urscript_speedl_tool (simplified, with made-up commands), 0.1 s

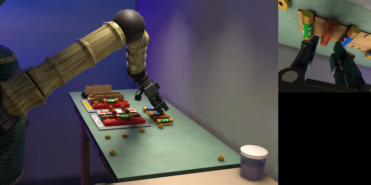R 126 554 1795, 55 82 17, -31 1 95, 37. Base. Camera 621, 1 26 97, 100 -3 0

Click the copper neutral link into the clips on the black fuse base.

speedl(in_tool([0.000, 0.000, 0.000, 0.00, 0.00, 0.00]), a=5)
rq_move(170)
set_base([0.000, 0.000, 0.00])
